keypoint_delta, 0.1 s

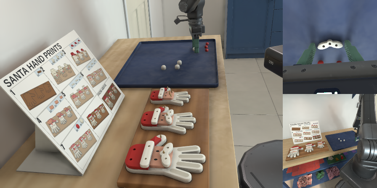R 225 481 1384, 0 100 0, 3 0 100, 67. Base. Camera 497, -5 46 89, 99 10 0

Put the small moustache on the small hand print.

R500500501500500504500499495 B500500500
